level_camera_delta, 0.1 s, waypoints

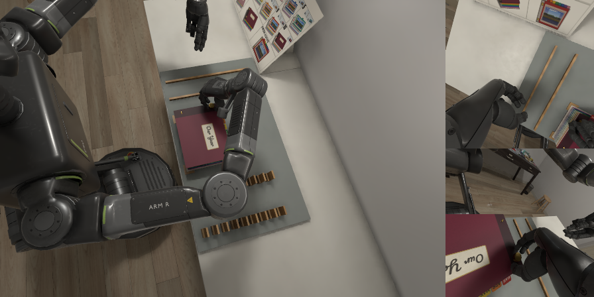R 28 711 400, 1 100 -1, -83 1 56, 27, tips 15 26 124, 24 68 125, 7 68 125, -10 40 66, -22 39 59. L -26 645 591, -15 67 -72, -16 -74 -66, 15, tips 15 -32 125, 24 -62 126, 6 -62 126, -10 -41 66, -21 -40 59. Base. Camera 1592, 9 94 32, 100 -9 0

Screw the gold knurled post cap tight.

R500500501500416500501t499499500m500500499r500500500l500500500 L500500500500500500499t500500500i500501500m500500500r500500499l500500499 B500500500
